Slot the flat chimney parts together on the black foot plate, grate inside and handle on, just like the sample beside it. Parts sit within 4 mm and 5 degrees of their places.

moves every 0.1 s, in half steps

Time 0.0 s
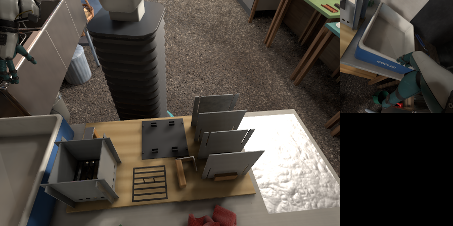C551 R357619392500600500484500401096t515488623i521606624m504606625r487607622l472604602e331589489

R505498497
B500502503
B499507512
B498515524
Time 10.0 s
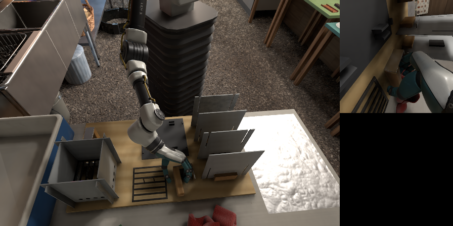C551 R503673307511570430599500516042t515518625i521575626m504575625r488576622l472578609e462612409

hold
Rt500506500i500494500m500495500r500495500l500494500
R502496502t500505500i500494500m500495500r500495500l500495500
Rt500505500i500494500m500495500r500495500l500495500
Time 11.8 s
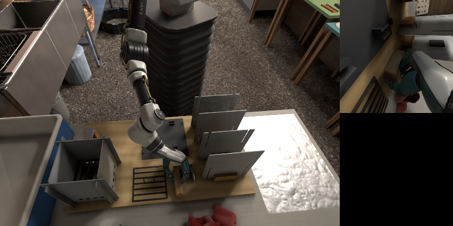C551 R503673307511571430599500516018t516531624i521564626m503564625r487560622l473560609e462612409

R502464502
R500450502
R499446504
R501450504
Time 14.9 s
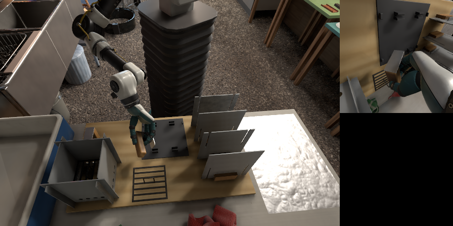C551 R467656336487551415576560524018t515531624i520564626m504564625r487560622l473560609e416599434

R461498538486490534500
R468500534486490534500
R470502532488492536500
R471504530488492534500
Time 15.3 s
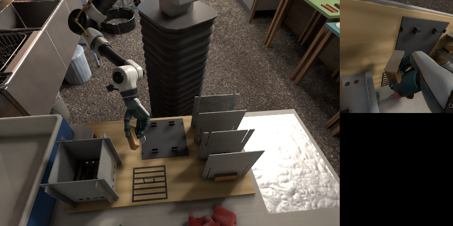C551 R460656343482539410558579522018t515531624i520564626m504564625r487560622l473560609e411597440

R469504530486490534500
R468504532486490534500
R468504532486492534500
R471504530486492534500
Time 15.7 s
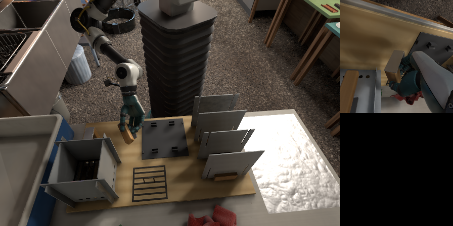C551 R453657349481525405536592517018t515531624i520564626m504564625r487560622l473560609e410598447

R469504530488490536500
R471502530488490534500
R471502530487492532500
R473504527487492530500
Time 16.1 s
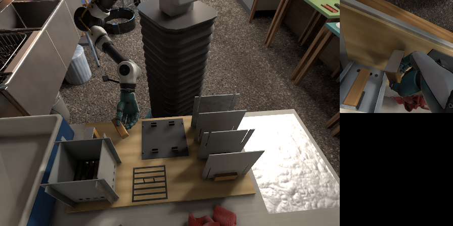C551 R446658355482512402513599510018t515531624i520564626m504564625r487560622l473560609e410600456

R475502521489492528500
R480502518491494523500
R487500513493496515500
R494500509496498509500
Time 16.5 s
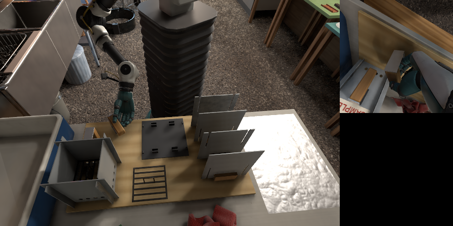C551 R442658359485504401498600505018t515531624i520564626m504564625r487560622l473560609e410601461

R500498502499500504500
hold
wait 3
Rt500528489r501495498
R505498497
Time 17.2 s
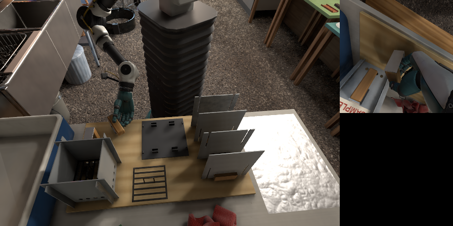C551 R442658359485504401497600505018t515531624i520564626m504564625r487560622l473560609e411601462

hold
hold
hold
R502506500
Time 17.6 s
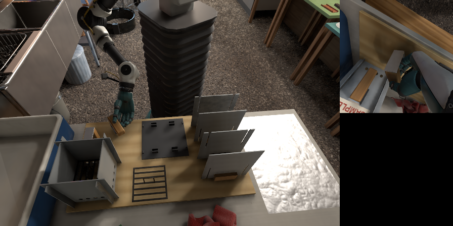C551 R442658358485504401497600505018t515531624i520564626m504564625r487560622l473560609e411602462

R502516500498500500500
R502522498
R502518498498500500500
R502510498
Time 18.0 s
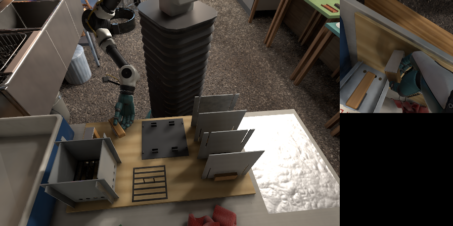C551 R442663358485503401498600503018t515531624i520564626m504564625r487560622l473560609e414605464

R502502500
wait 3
R502500500t500515495i500491497m500495498r500498499
Rt500501500i500500501m500499500r500500501
Rt500498500i500502500m500502500r500502500l500502500
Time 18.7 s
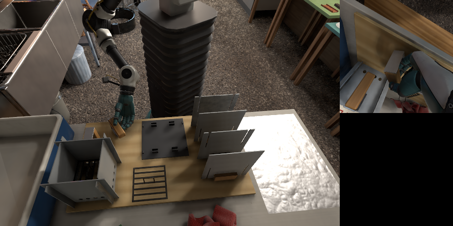C551 R442663358485503401498600503021t515528625i521564626m504564625r487559622l473560609e415605464

Rt500497500i500504500m500505500r500505500l500505500
Rt500493499i500508499m500509500r500509499l499512500
Ri500506499m500505500r500510500l500510500
Rt500496500i500503500l500508500
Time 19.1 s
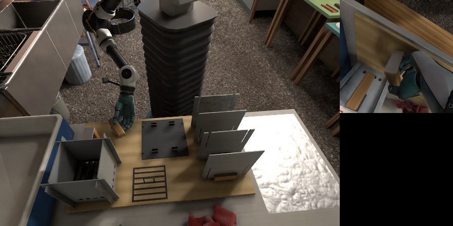C551 R442663358485503401498600503034t515522624i521571625m504571625r487569621l473571609e415606464

Rt500500501
Rt500501500
hold
Rt500501500
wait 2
R505494522
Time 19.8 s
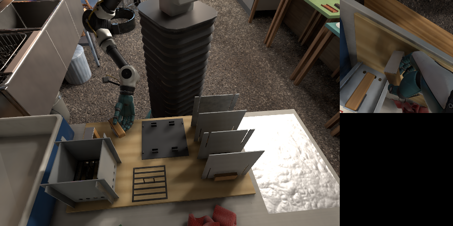C551 R442663358485503401498600503033t515523625i521571626m504571625r487571621l473573609e415606464

R510490547498502500500
R508484565497506495500
R505474567494512490500t500501500i500499500r500499500l500498500
R498466555489518485500i500498500m500498500
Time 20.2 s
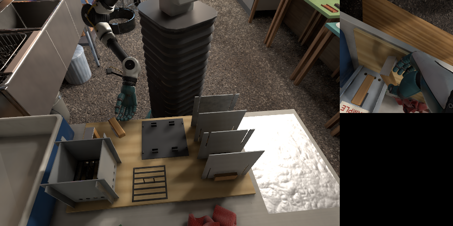C551 R442659371479501402503600501032t515523625i521570626m504571625r487571621l473573609e412602472

R494462536486522480500t500501500l500499500
R490460524484524478500m500499500
R488458524485526476500
R488458526487526477500
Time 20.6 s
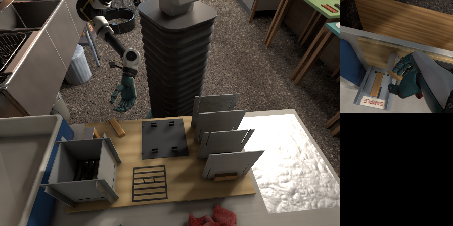C551 R439652377465496407516598490030t515524625i521569626m504569625r487570621l473572609e408596475

R490458526486526478500
R490458526486526478500
R490458524486524480500
R492466519487520483500
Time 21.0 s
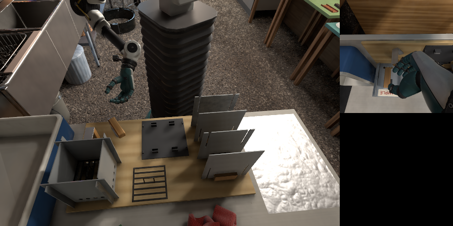C551 R435643383447495416529592476030t515524625i521569626m504569625r487570621l473572609e404590474

R495474513491516488500
R498484508494510492500
hold
hold
hold
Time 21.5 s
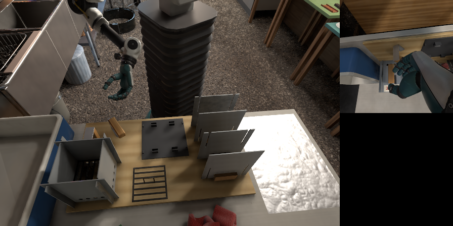C551 R434641385441495419533590471030t515524625i521569626m504569625r487570621l473572609e403588473

B499502505
B497509518
B495517535
B492525551
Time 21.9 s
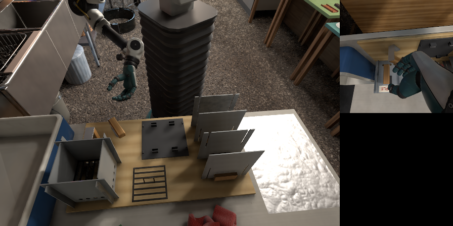C551 R441641383446495416534590472030t515524625i521569626m504569625r487570621l473572609e406588471

B490530561
B489531564
B490529559
B492523547
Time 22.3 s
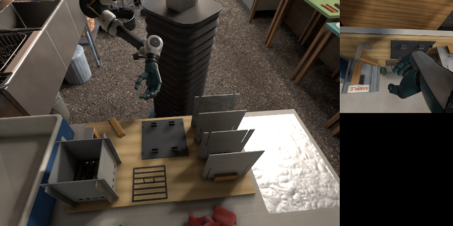C551 R470640385461494408538590478030t515524625i521569626m504569625r487570621l473572609e418588464

R499502496502500500500 B495515530
hold
hold
hold
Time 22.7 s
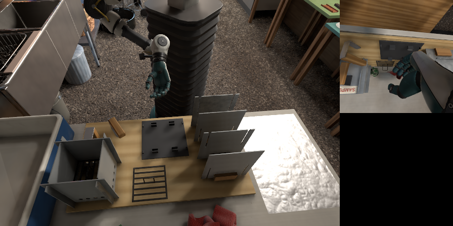C551 R477641385466495406539590481030t515524625i521569626m504569625r487570621l473572609e422588461

hold
hold
R505494505
hold
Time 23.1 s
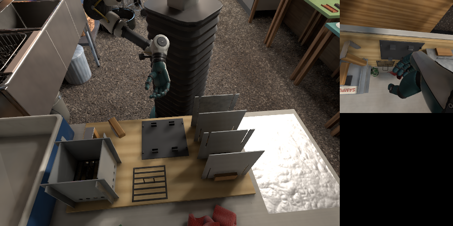C551 R477641385466495406539590481030t515524625i521569626m504569625r487570621l473572609e422588462

hold
hold
Ri501501500
Rt500495501i501508502m500503501r500498499
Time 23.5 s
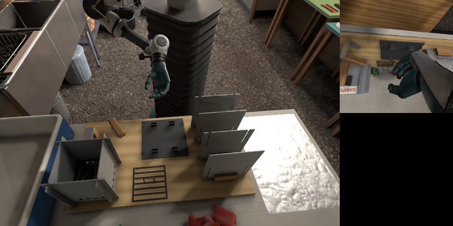C551 R477641385466495406539590481030t515524625i521569626m504569625r487570621l473572609e422587461

Rt500483502i501520502m501514502r501484490l502491498
Rt500471500i502530500m502526502r502472472l506473485
Rt500473498i502527497m502527500r503474454l507468467
Rt500480497m502523498r502487460l503479458
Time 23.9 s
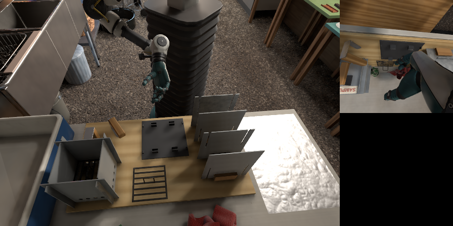C551 R477641385466495406539590481084t515498626i523599626m505593628r489542592l478545593e422587461

Ri501506498r501498475
Rr500501491l500500484
Rr500501496
R507494497498502498500t500511501i500492500m500492499l501501497
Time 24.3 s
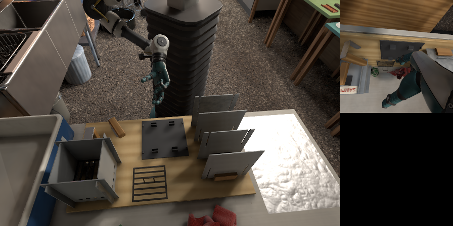C551 R477641385466495406539590481096t515488623i524603625m507606626r490540567l479538562e422587461

R517482489497508493500t500515501i500489500m500488499
R529468480497514487500t500514501i500489500m500488500
R542454468495520478500t500512500i500489499m500487500
R550446462492526474500t500514500i500488500m500487500
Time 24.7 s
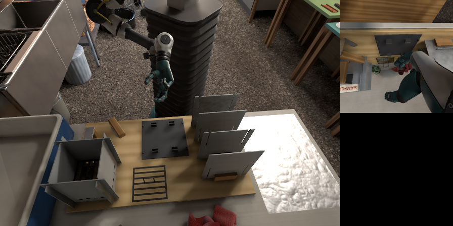C551 R481635381457496410545586475071t515505624i524590625m506592625r490540566l479539560e425592458

R550440458492528474500t500514500i500488500m500488500
R550440458492528474500t500512500i500487500m500488500
R550442458492526474500t500509500i500488500m500488500
R552444459492528472500t500499500i500499500m500499500
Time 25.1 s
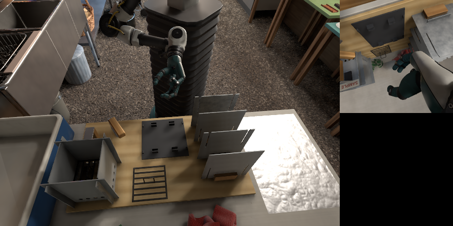C551 R490624373440501420554574461039t515520624i524573625m506575625r490540566l479539560e438607453

R552450460492528472500t501509498i500496499m500496499r500500499l500500498
R552460460492528472500t500503500i500497500m500496500r499500500l500500499
R552468460492528474500m500496500
R552476460492526474500i500501500m500501500r500500501
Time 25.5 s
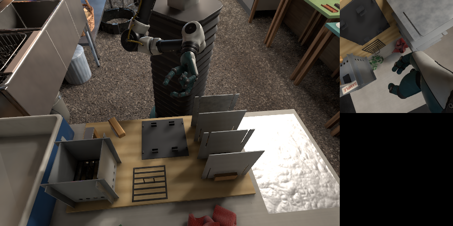C551 R499616365426511433559560446031t515524624i524570625m506571625r490540566l479539559e461621447

R552480460492526474500t501512498i499495499m500495499r500500499l500500499
R552484460492528472500t500502500i500499500m500499500r501500500l500500501
R550484460492528472500t500508498i500495499m500495499r500500498l500500499
R550484462492526474500t499494501i501502501m500501501r500500501l500500501
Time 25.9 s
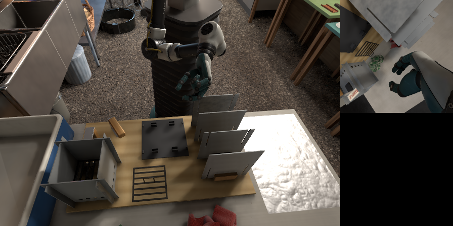C551 R509614357418523448557545431023t516530624i523567625m506569624r490540565l479539559e483625440

R548484462490526473500
R547486464490528473500i500503501r500500501
R547488464492526472500
R549492464492526472500
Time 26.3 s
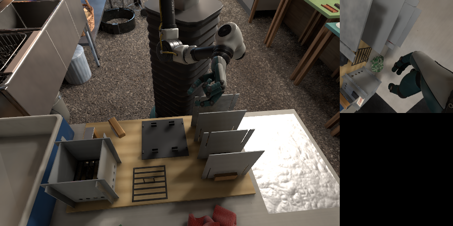C551 R518612349415537462549530418029t515525624i524569626m506569625r490540566l478539560e500623433

R550500462492526472500
R549508464492528474500
R549516464492526474500
R551524464490526471500
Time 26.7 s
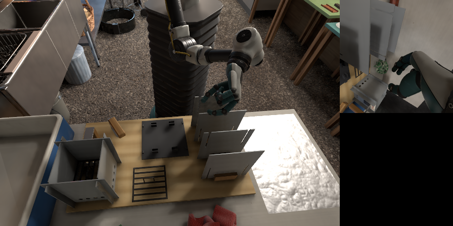C551 R529614342417551477537517409030t515525624i524569626m506569625r490540566l478539560e513617427

R551528464490526471500
R551528466492526472500
R549528466492526472500
R546528467492526474500
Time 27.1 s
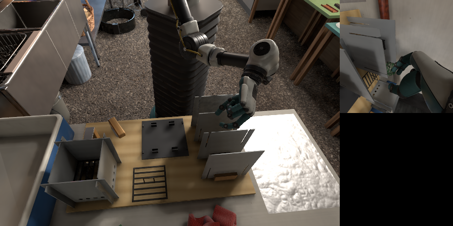C551 R538621335424564487523507403030t515525624i524569626m506569625r490540566l478539560e524610423

R541524472493522478500
R529514482494516482500
R514506493
hold
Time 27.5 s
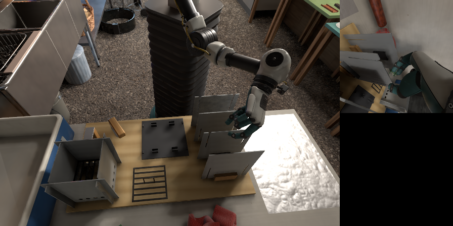C551 R546626330433574495508501400030t515525624i524569626m506569625r490540566l478539560e530604419

R500496502
hold
R500496502t500503500i500497500m500498500
R499508504t501505499
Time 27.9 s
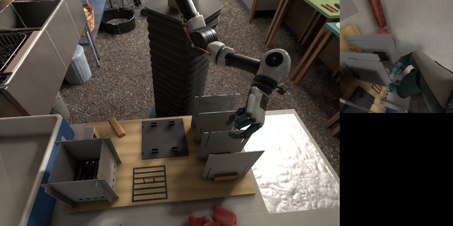C551 R546626329433574494509500400027t515526624i524568626m506569625r490540566l478539560e530604419

R501524506498500500500t500502500i500498500m500499500
R501536506t500505499i500497499m500497499
R499536506t500499500i500499500m500499500
R499532504t500504499i500497499m500498499l501500499
